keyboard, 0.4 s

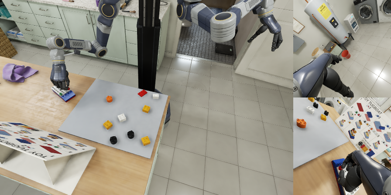R -428 660 628, 0 100 -3, 11 -3 -99, 0, tips 17 36 106, 18 57 108, 6 44 74, -10 40 66, -22 39 59. L 604 441 747, 0 100 0, -76 1 65, 96, tips 15 12 123, 21 -106 124, 4 -106 125, -13 -107 122, -28 -104 102. Base. Camera 702, 2 76 65, 100 -2 0

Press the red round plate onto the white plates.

R> f12 s1 thumb 0 2 0 index 1 -2 -1 middle 0 1 -2 ring 0 0 -2 little 0 0 -1
